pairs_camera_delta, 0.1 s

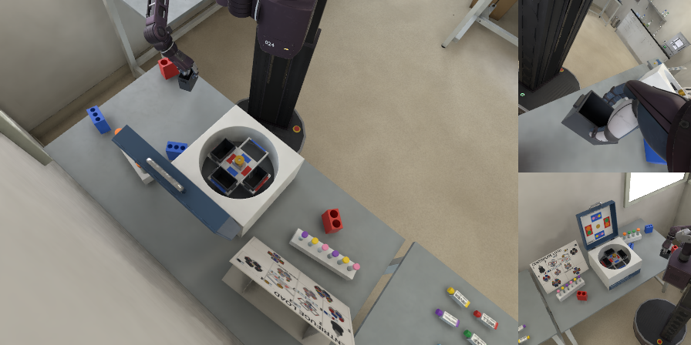R -293 -408 1302, -10 38 92, 94 33 -4, 44, tips 13 11 105, 20 67 105, 5 68 105, -9 36 47, -18 35 43. Base. Camera 1932, 10 -38 -92

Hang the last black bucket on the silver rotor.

position x=+16 y=+11 z=-39 rotation rx=-0.6 ry=+2.3 rz=+5.3 grip=-15 thumb thumb_x=+2 thumb_y=+28 thumb_z=-6 index index_x=-1 index_y=-14 index_z=-3 middle middle_x=+0 middle_y=-14 middle_z=-4 ring ring_x=+0 ring_y=+0 ring_z=+0 little little_x=+0 little_y=+0 little_z=+0 | base forward=+0 left=+0 turn_left=+0.0
